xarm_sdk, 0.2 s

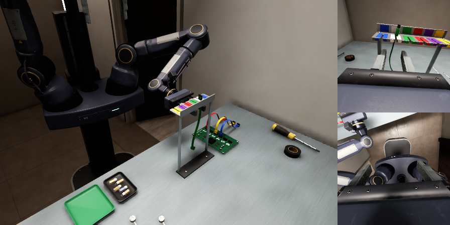R 305 47 497, 0 0 -100, 0 -100 0, 110. L 551 251 207, 98 19 0, 19 -98 1, 35. Camera 1068 -177 617, -73 43 -53, 52 86 -1
right.set_servo_cartesian([305.2, 47.3, 497.5, 179.9, 0.1, 0.0])
right.set_gripper_position(850)
left.set_servo_cartesian([550.7, 250.7, 206.7, 117.5, -89.6, 73.4])
left.set_gripper_position(270)

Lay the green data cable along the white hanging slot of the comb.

right.set_servo_cartesian([305.2, 47.3, 497.4, 180.0, 0.1, 0.0])
left.set_servo_cartesian([550.7, 250.6, 207.0, 116.2, -89.7, 74.6])
